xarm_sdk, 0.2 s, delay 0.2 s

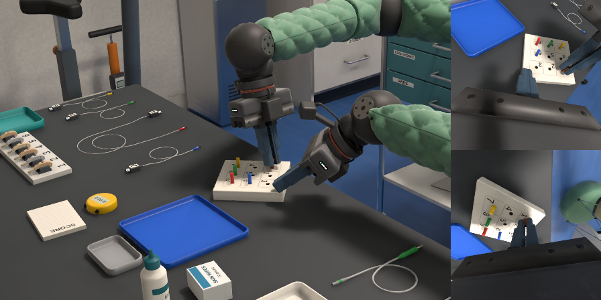R 603 -660 839, 3 26 -97, -99 12 0, 5. L 656 -580 835, 42 -64 -64, -84 -55 0, 0. Camera 1460 252 1437, -58 -70 -42, -75 65 -6
right.set_servo_cartesian([603.5, -659.7, 838.8, 179.9, 15.0, -97.1])
right.set_gripper_position(39)
left.set_servo_cartesian([656.4, -580.3, 835.2, -179.7, -50.5, -57.2])
left.set_gripper_position(0)

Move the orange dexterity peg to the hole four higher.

right.set_servo_cartesian([603.8, -660.2, 848.3, 179.9, 15.0, -97.0])
right.set_gripper_position(0)
left.set_servo_cartesian([656.7, -580.7, 830.4, -179.7, -49.9, -57.1])
left.set_gripper_position(1)
